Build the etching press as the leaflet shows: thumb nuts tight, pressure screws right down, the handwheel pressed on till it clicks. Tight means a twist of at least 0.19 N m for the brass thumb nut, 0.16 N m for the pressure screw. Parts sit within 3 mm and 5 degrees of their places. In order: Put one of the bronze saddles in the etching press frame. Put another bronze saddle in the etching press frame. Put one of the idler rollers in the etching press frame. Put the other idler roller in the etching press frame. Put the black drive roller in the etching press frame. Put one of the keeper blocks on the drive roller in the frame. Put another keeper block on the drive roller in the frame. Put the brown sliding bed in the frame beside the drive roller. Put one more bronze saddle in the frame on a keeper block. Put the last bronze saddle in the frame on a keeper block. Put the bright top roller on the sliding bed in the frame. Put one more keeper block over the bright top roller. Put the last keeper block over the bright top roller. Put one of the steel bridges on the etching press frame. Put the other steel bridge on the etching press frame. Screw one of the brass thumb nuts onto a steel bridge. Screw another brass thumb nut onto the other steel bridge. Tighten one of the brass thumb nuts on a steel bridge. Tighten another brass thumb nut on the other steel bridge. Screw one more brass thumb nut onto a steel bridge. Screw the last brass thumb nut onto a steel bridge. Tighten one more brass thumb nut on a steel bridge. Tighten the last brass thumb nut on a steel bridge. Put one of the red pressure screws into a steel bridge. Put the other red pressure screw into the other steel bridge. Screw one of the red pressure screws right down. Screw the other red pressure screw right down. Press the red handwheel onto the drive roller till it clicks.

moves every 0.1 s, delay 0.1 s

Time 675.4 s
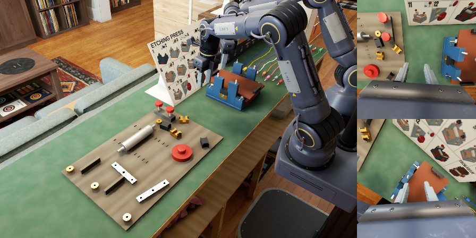C539 R550650528493600499494501600040e627571514 L527650489495600505573500569039e565564419

L499500496 B499554503
B499558503
B499557502
B499552502
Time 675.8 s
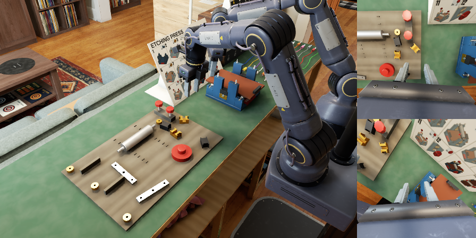C539 R534650508493600499493500600040e612571496 L511650469495600505572500569039e550564400

B499543502
B499530502
B500514501
hold
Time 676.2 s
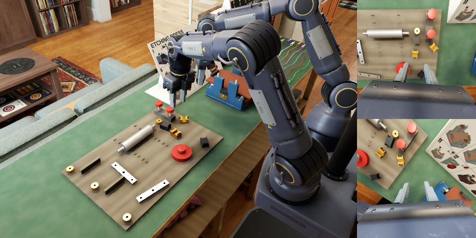C539 R523650494493600500493500600040e603571485 L501650455496600506572499570039e542564389

hold
hold
hold
hold
